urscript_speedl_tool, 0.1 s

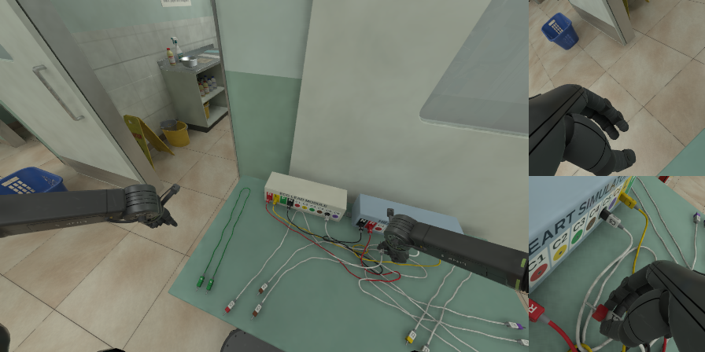R 433 645 262, -23 94 26, 90 30 -31, 8, tips 12 28 105, 20 49 105, 6 49 105, -9 36 47, -19 36 43. L -307 522 301, 30 95 1, 83 -26 -49, 19, tips 12 -23 104, 20 -55 105, 5 -55 105, -8 -34 55, -18 -32 50. Base. Camera 694, 0 71 70, 100 0 0

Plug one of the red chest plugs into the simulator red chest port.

speedl(in_tool([0.024, 0.000, 0.008, 0.00, 0.00, 0.00]), a=5) # right
rq_move(255) # right
set_thumb([0.000, 0.000, 0.000]) # right
set_index([0.000, 0.000, 0.000]) # right
set_middle([0.000, 0.000, 0.000]) # right
set_ring([0.000, 0.000, 0.000]) # right
set_little([0.000, 0.000, 0.000]) # right
speedl(in_tool([0.000, 0.000, 0.000, 0.00, 0.00, 0.00]), a=5) # left
rq_move(194) # left
set_thumb([0.000, 0.000, 0.000]) # left
set_index([0.000, 0.000, 0.000]) # left
set_middle([0.000, 0.000, 0.000]) # left
set_ring([0.000, 0.000, 0.000]) # left
set_little([0.000, 0.000, 0.000]) # left
set_base([0.000, 0.000, 0.00])
